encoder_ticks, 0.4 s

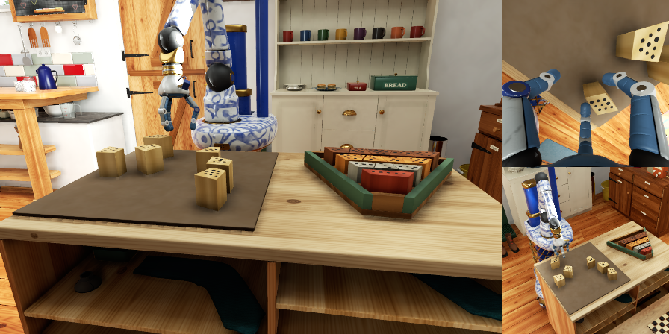R joints 9 4 -4 133 8 34 55, 400 -58 110, 16 4 -99, 27 -96 1, 68, tips 0 -50 146, 33 18 147, -33 19 147. Torso joints 480. Base. Camera 1320 326 285, -94 -16 -30, -16 99 -2
2153,2098,2008,3564,2137,2433,2678,68,0,-50,146,33,18,147,-33,19,147,480,0,0,2048

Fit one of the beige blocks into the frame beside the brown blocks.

2237,2122,1905,3538,2219,2469,2901,68,0,-50,146,33,19,147,-32,19,147,480,0,0,2048
